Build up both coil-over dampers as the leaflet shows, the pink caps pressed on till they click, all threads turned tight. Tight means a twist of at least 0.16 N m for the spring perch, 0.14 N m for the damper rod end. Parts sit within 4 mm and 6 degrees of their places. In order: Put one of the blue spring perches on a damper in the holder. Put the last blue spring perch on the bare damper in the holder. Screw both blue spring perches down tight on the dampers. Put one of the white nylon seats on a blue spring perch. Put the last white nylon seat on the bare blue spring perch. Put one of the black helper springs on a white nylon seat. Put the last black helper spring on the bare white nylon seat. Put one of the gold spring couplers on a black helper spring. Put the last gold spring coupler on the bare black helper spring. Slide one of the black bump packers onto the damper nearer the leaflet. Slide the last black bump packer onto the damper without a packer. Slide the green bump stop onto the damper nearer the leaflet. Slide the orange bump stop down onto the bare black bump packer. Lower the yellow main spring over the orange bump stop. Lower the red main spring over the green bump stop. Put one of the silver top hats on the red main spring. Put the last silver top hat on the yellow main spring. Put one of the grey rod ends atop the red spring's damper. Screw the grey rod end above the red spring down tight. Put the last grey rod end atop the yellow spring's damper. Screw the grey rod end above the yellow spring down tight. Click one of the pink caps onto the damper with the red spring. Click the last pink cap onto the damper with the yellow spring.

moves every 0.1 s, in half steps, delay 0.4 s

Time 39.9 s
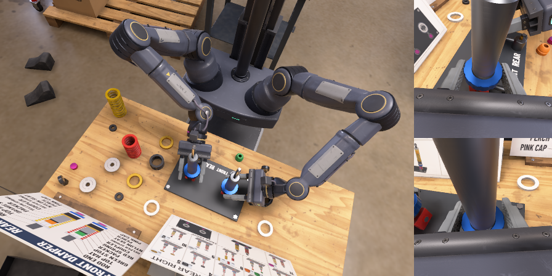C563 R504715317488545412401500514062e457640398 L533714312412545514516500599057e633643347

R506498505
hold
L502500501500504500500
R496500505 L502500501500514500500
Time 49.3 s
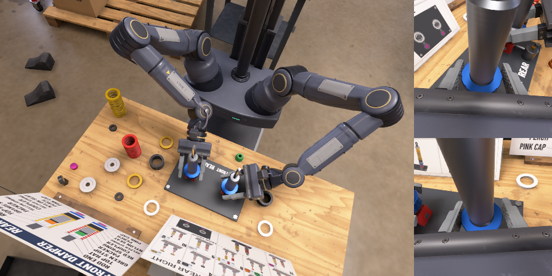C563 R504715316488546412401500513061e457640399 L528715311411545496495499600061e634642349

R490498518 L520498514
R483500473e499500502 L473498511
R486500444 L441500503
R500500456 L453500494
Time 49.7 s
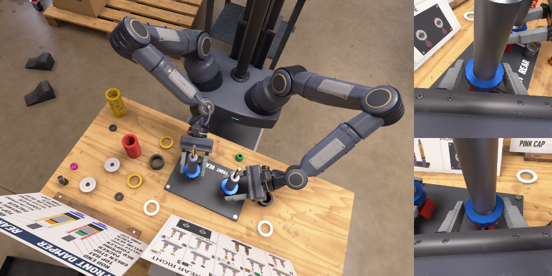C563 R505715324488545412401500513061e457639400 L534715311411545496496500600061e636641351

R513498490 L485498490
R517496533 L532496493
R514498558500500500487 L558496499500500500486
R505498541 L540498502
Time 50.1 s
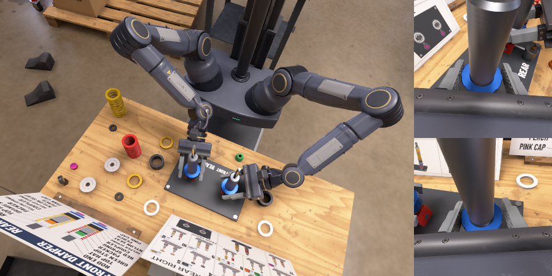C563 R503715317488545412401500513061e457639400 L529715312411545496495500600061e635642350

R496498505 L506500505
R499498492 L492500504
hold
R499498492
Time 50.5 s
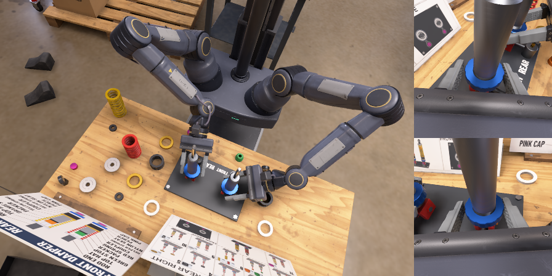C563 R505715323488546412401500514061e458638400 L534714311411545497496499600061e636641351

L499498502500502500500
R499498492498510499500 L499498502500512500500
R498498490498522499500 L497498503500522500500
R496498492500528500500 L499498504499530502500
R497498495499528502500 L502498504499530502500
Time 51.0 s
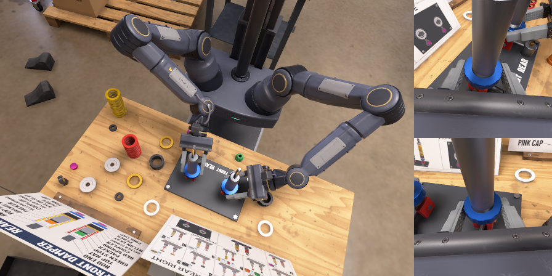C563 R505715323487546412401500514056e457638400 L534715311411545497496499600056e636641351

R498498499499518502500 L503498503500518500500
R500498500
R502498501498504499500
hold
